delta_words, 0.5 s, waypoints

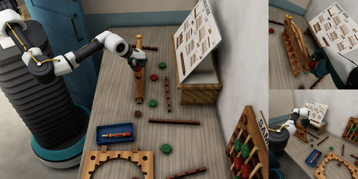R -37 783 888, 0 100 0, 82 0 57, 21, tips 9 28 124, 25 62 124, 3 65 125, -10 41 57, -21 41 51. Base. Camera 1024, -5 73 68, 100 6 0

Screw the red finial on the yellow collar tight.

R right 1 near 1 cw 5 close 15t515542479i496481492m502477489r500502499l500501500 B500500500
